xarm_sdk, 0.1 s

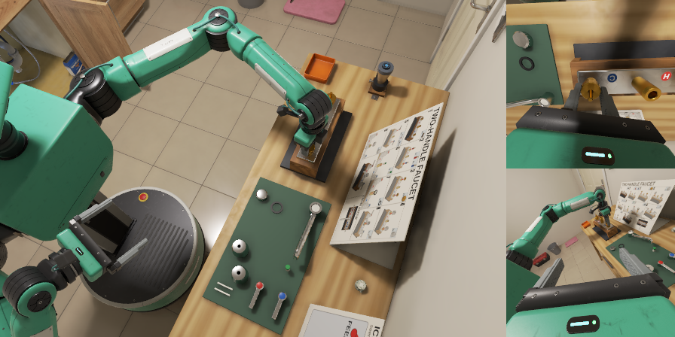R 389 -54 1180, 27 90 -35, 91 -36 -23, 110. L 660 413 924, 0 -1 -100, 22 98 -1, 36. Base. Camera 798 -145 1937, -24 38 -90, 91 40 -7
right.set_servo_cartesian([389.1, -53.9, 1180.2, -147.1, -65.4, 37.9])
right.set_gripper_position(850)
left.set_servo_cartesian([659.6, 413.4, 923.6, -179.6, 0.1, 167.2])
left.set_gripper_position(279)
base.move(0.0, 0.0, 0.0)

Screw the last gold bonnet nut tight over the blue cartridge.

right.set_servo_cartesian([389.1, -53.6, 1180.2, -147.2, -65.4, 38.0])
left.set_servo_cartesian([659.6, 414.1, 924.4, -179.6, 0.1, 167.2])
left.set_gripper_position(364)
base.move(-0.1, -0.1, 0.0)
